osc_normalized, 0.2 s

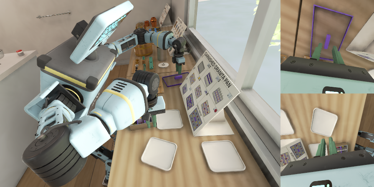R 443 -227 181, 1 0 -100, -96 -27 -1, 13. L 572 377 78, 1 0 -100, 33 -95 0, 34. Base. Camera 527 -634 659, -21 77 -60, 98 16 -13

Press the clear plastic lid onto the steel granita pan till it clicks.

[0.000, 0.000, 0.000, 0.000, 0.000, 0.000, 0.77, 0.000, 0.000, -0.073, 0.001, 0.006, 0.000, 0.38, 0.000, 0.000, 0.000]
